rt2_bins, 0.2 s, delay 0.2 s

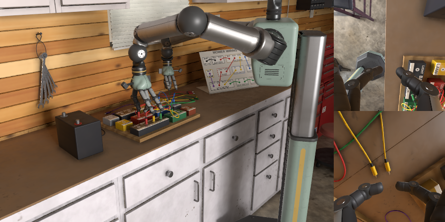R 642 -385 84, -5 17 -98, -51 84 17, 20, tips 0 -20 129, 23 103 129, 0 18 130, -23 103 129. L 574 310 198, -3 2 -100, 85 -53 -3, 25, tips 0 22 145, 23 -100 131, 0 -20 146, -23 -102 129. Base. Camera 120 1580 658, 25 -91 -33, -97 -25 -2

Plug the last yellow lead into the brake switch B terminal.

0 132 124 124 126 128 135 214 128 128 128 128 128 128 128 128 128 128 128 128 128 128 128 128 128 128 205 128 128 128 128 128 128 128 128 128 128 128 128 128 128 128
